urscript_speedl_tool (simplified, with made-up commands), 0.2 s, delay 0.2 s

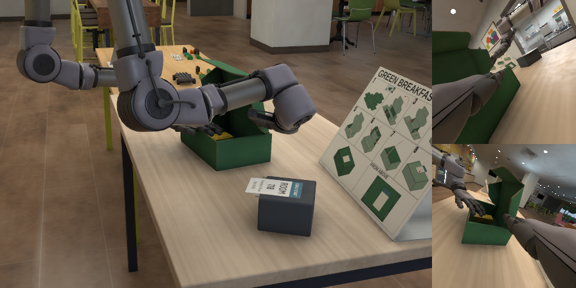R 124 459 1177, -21 94 25, 11 -24 97, 29, tips 56 104 74, 30 143 97, 5 154 102, -20 144 98, -44 120 88. L -68 529 1350, 36 88 -31, -80 46 39, 29, tips 56 -104 74, 30 -143 97, 5 -153 102, -20 -144 97, -44 -122 85. Base. Camera 1345, 0 35 94, 100 -1 0

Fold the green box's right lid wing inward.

right: speedl(in_tool([0.023, 0.009, 0.002, 0.10, 0.14, 0.07]), a=5)
right: rq_move(177)
right: set_thumb([0.000, 0.000, 0.000])
right: set_index([0.000, 0.000, 0.000])
right: set_middle([0.000, 0.000, 0.000])
right: set_ring([0.000, 0.000, 0.000])
right: set_little([0.000, 0.000, 0.000])
left: speedl(in_tool([-0.001, 0.001, 0.003, 0.00, 0.00, 0.00]), a=5)
left: rq_move(180)
left: set_thumb([0.000, 0.000, 0.000])
left: set_index([0.000, 0.000, 0.000])
left: set_middle([0.000, 0.000, 0.000])
left: set_ring([0.000, 0.000, 0.000])
left: set_little([0.000, 0.000, 0.000])
set_base([0.000, 0.000, 0.00])
